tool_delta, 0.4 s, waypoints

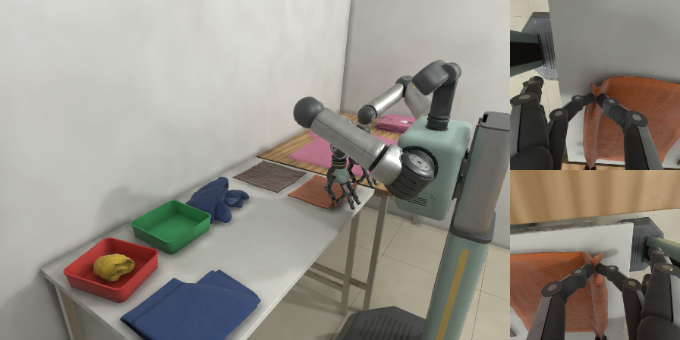R 473 715 1474, 2 100 -1, 80 -2 -59, 0, tips 0 -11 144, 23 84 143, 0 7 146, -23 85 143. L 339 714 1292, 2 100 -2, -80 3 60, 1, tips 0 11 145, 23 -82 144, 0 -8 147, -23 -87 141. Base. Camera 764, 0 41 91, 100 0 0

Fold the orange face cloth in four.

R500476474500501499499t500524486i500498501m500464476r500504497 L499524475500500500499t500474485i500500500m500538475r500499499 B500500500
